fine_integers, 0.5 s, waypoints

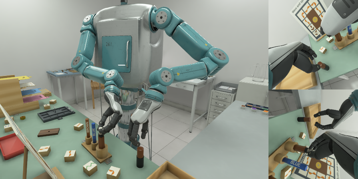R 437 168 120, 66 -23 -71, 33 94 0, 8, tips 15 36 125, 22 58 126, 4 60 125. L 406 307 111, 0 0 -100, -99 10 0, 28, tips 15 -25 125, 24 -68 125, 6 -69 125. Base. Camera 803 512 417, -83 -48 -28, -50 87 1
43720,16788,12015,3974,23332,-1622,829,1512,3570,12474,2169,5820,12588,414,5979,12516,40608,30743,11050,-21024,23316,-75,2845,1539,-2517,12459,2417,-6822,12547,588,-6902,12513,0,0,0

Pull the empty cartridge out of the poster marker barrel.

43686,16808,16500,3974,23330,-1626,0,1592,4414,12257,2112,5186,12395,413,5678,12416,40614,30748,11048,-21024,23316,-73,2818,1533,-2591,12414,2420,-6899,12548,591,-6893,12516,-20,10,1
